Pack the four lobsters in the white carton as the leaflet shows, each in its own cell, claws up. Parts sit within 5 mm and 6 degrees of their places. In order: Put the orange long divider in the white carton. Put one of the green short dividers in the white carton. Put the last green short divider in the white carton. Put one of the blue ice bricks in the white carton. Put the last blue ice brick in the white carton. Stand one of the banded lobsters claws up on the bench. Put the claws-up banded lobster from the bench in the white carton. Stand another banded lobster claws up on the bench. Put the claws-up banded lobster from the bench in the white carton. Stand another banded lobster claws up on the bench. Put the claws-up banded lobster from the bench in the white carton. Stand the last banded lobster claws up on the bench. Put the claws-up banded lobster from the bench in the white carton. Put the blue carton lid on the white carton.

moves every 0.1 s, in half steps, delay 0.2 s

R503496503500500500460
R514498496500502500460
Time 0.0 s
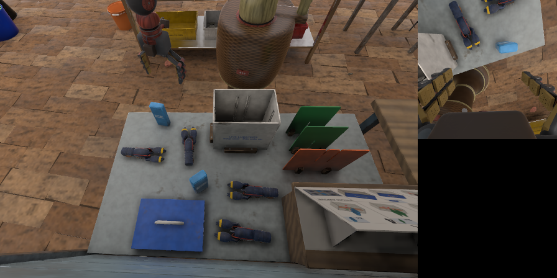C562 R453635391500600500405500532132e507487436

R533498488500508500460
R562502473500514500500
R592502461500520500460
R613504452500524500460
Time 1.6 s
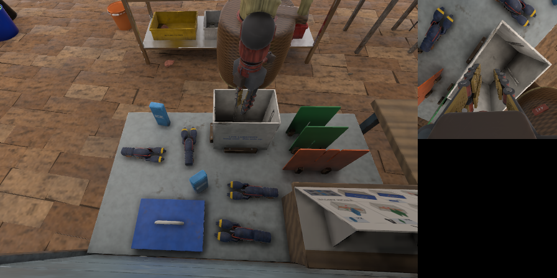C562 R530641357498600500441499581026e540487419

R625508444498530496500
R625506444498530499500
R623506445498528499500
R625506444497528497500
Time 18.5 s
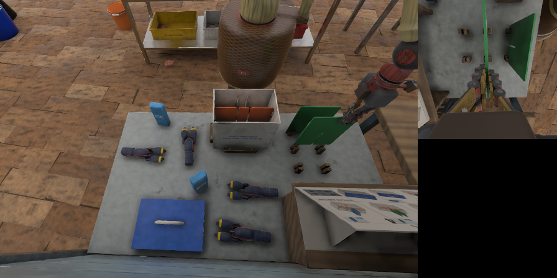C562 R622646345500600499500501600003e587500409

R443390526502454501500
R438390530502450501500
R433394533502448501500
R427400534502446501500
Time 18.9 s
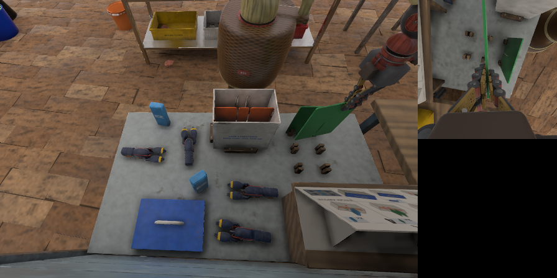C562 R611625349501600498471502596003e575485424

R418410539502444501500
R405424545502444501500
R396442547502444501500
R388464551502446501500
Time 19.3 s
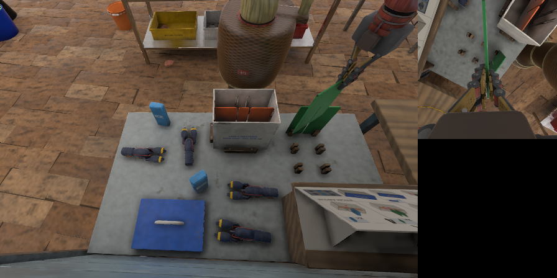C562 R598608355502600499442502581003e566477435

R383484553502446501500
R382494554500448503500
R382498554500450503500
R382498554500450503500
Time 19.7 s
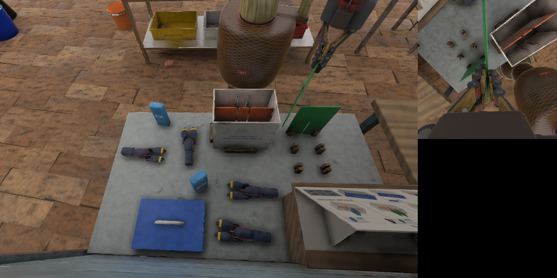C562 R573600366503600499413503550003e555471452

R386498552500452503500
R398498547500456503500
R419498537502466504500
R442498528502476504500
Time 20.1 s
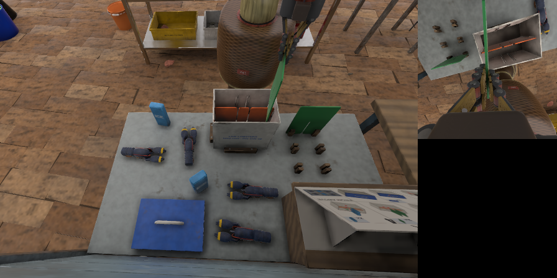C562 R551600376503600500402503519003e551470461

R466498517500486503500
R485500509
R495498503
hold
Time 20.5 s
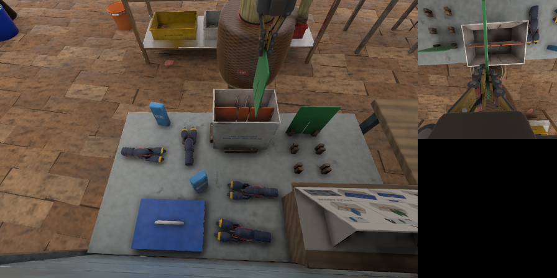C562 R541600380501600500400501504003e550470464

hold
hold
hold
R496498505
hold
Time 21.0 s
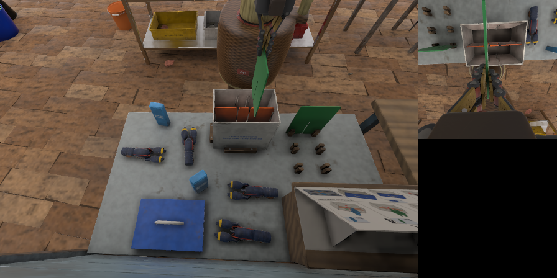C562 R540600380501600500400501504003e550470464

hold
hold
R499510504
R498522509499498502500
R498538509
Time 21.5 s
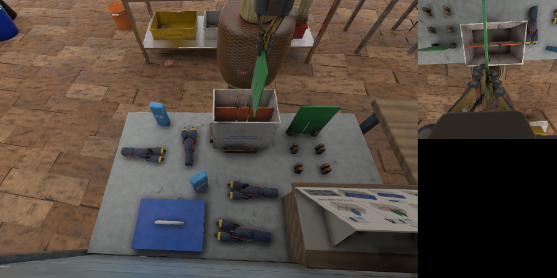C562 R540600380501600500400501504003e550470463

R498542506
R499548504
R497552503
R499560504
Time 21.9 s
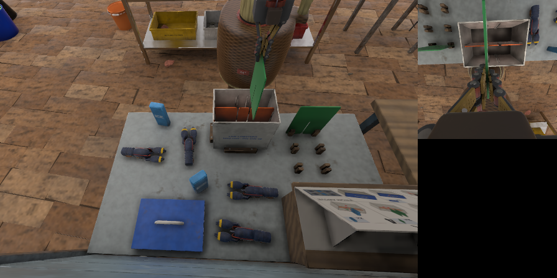C562 R540609381500600500400500503003e550471458

R499570504
R499586504
R497602503
R497608503
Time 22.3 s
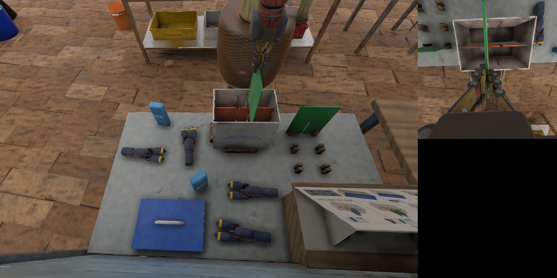C562 R540622381500600500400500503003e548475447

R499610504
R499608504
R498606506
R498590506
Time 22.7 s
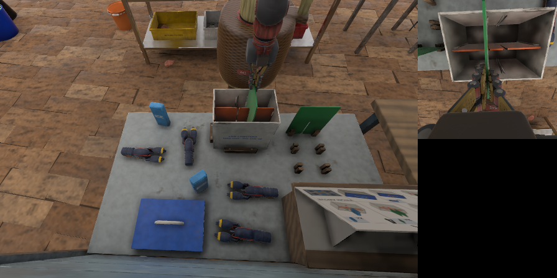C562 R540645381500600501400500503003e546486428

R498570506
R499546504
R501530506
R501514506
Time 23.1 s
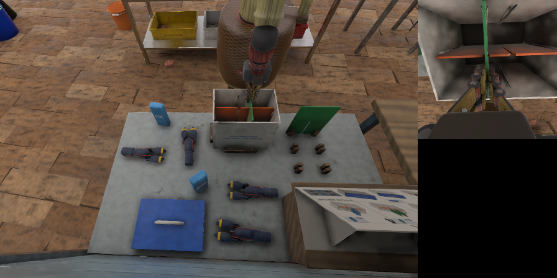C562 R540661381500600500400500503003e544494417

hold
hold
R499496504500500500520
hold
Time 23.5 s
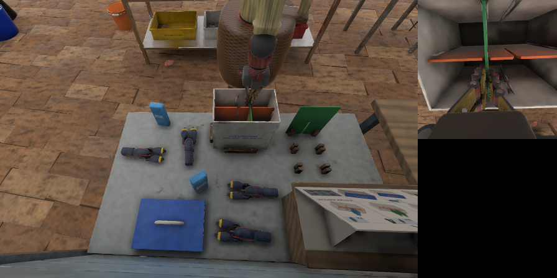C562 R540666381500600500400500503003e544497414

hold
hold
hold
hold
hold
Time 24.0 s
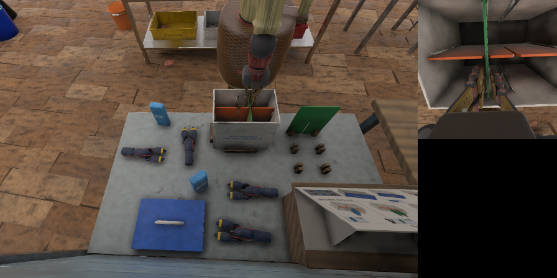C562 R540666381500600500400500503015e544497414

hold
R499494502
R499476502
R499452502
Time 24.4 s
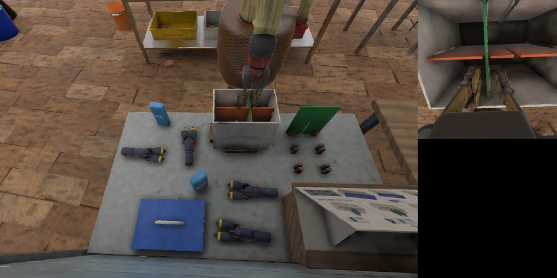C562 R540665381500600500400500503026e544497414

R504420501500496500500
R514404501500490500500
R541420494500470500500
R569454491500452500500
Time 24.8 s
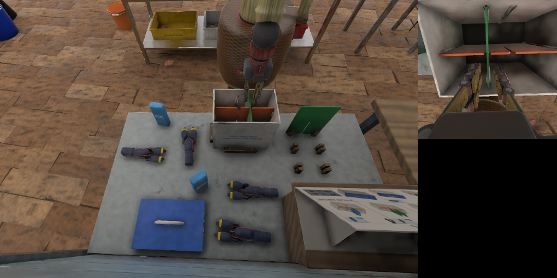C562 R541652381500600499400500500026e546488425

R584482488502440501500
R587494485501438498500
R585498486501438498500
R586498489500438497500
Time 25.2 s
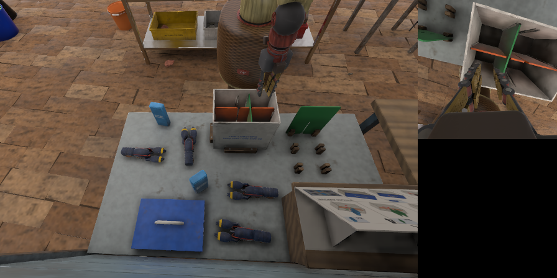C562 R556646378499600500407499464026e554485428

R586498492500438497500
R586498492500438497500
R586498489500438497500
R585498486498438499500
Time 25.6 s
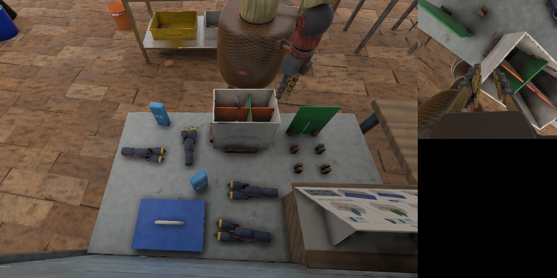C562 R574646376499600500430499429026e562486427

R585498486498438499500
R586498489501440498500
R582498491501442498500
R573500492500448497500
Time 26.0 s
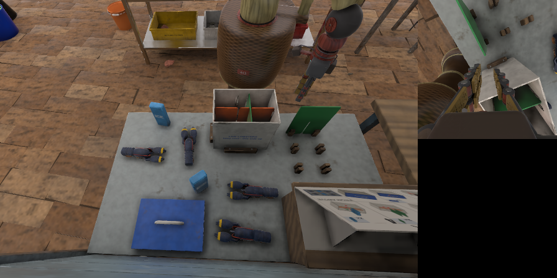C562 R591646373499600500466499406026e571488425

R553498494500460497500
R535496498500474497500
R516496500500486497500
hold
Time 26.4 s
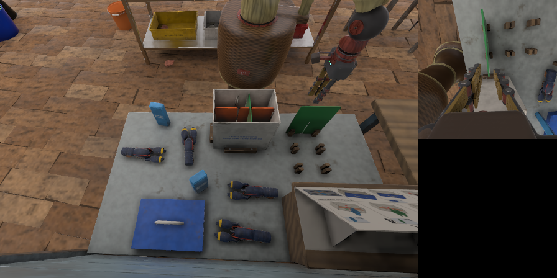C562 R602646372499600500493500400026e576490424

hold
hold
hold
hold
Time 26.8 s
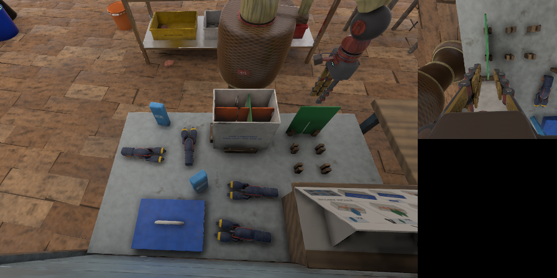C562 R604646371500600500497500400026e577490424

R500514500
R501532498
R500554497
R500564497499500502500
R497566503
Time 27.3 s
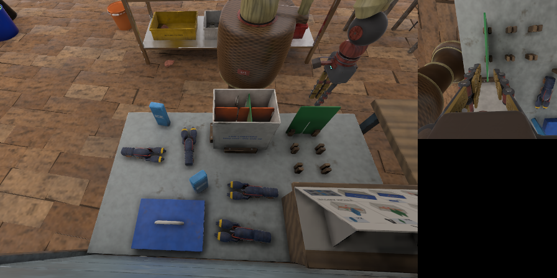C562 R604651371500600500497500400026e578492421

R499554504
R497538503
R497526503
hold
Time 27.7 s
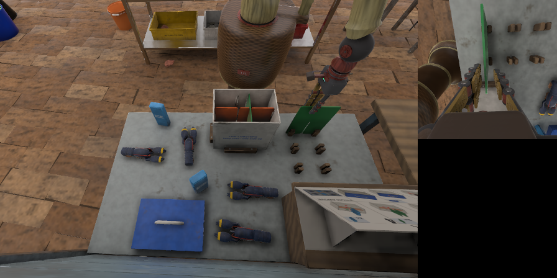C562 R604665370499600500497500400026e583502412

hold
R499496502
hold
hold
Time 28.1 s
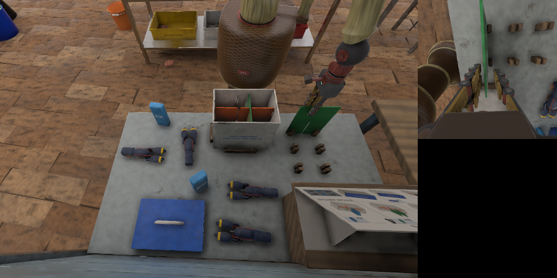C562 R604666370500600499497499400026e583503411

R500496503500500500474
hold
hold
hold
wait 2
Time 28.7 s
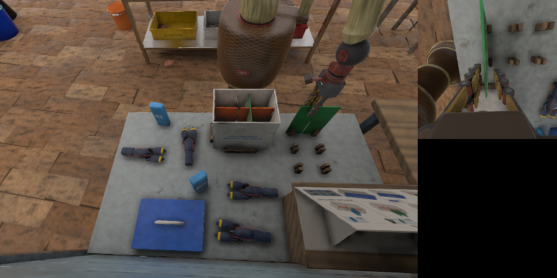C562 R604666370499600500497500400023e583503411

hold
hold
hold
hold
